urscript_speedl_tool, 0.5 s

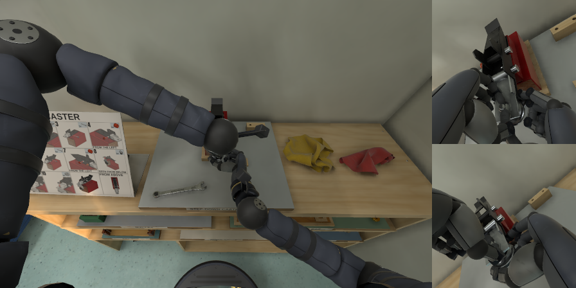R 4 463 347, -75 25 61, 64 1 77, 23, tips 14 20 124, 15 72 126, 6 45 63, -10 43 56, -22 42 51. L 0 449 348, -1 100 4, 20 4 -98, 4, tips 18 -34 106, 18 -60 108, 7 -45 63, -10 -42 56, -22 -42 51. Base. Head 0 50. Camera 608, 0 77 64, 100 0 0

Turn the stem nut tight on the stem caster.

speedl(in_tool([0.000, 0.000, 0.000, 0.00, 0.00, 0.00]), a=5) # right
rq_move(233) # right
set_thumb([0.000, 0.000, 0.000]) # right
set_index([0.000, 0.000, 0.000]) # right
set_middle([0.000, 0.000, 0.000]) # right
set_ring([0.000, 0.000, 0.000]) # right
set_little([0.000, 0.000, 0.000]) # right
speedl(in_tool([0.000, -0.003, -0.018, 0.00, 0.00, -0.07]), a=5) # left
rq_move(239) # left
set_thumb([-0.002, 0.004, 0.000]) # left
set_index([0.000, -0.004, 0.000]) # left
set_middle([0.000, 0.000, 0.000]) # left
set_ring([0.000, 0.000, 0.000]) # left
set_little([0.000, 0.000, 0.000]) # left
set_base([0.000, 0.000, 0.000])
set_head([0.00, 0.00])
